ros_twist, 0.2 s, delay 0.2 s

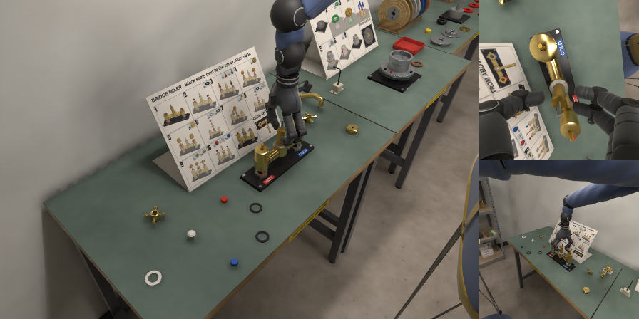R 616 -324 122, 1 1 -100, -81 59 0, 46, tips 0 -35 158, 15 34 160, -15 34 160. Camera 313 507 844, 34 -64 -69, -88 -47 0

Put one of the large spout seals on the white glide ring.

twist: {linear: {x: -0.001, y: 0.011, z: 0.136}, angular: {x: 0.00, y: 0.00, z: 0.00}}
gripper: {position: 0.046}
thumb: {thumb_x: 0.000, thumb_y: 0.000, thumb_z: 0.000}
index: {index_x: 0.000, index_y: 0.000, index_z: 0.000}
middle: {middle_x: 0.000, middle_y: 0.000, middle_z: 0.000}
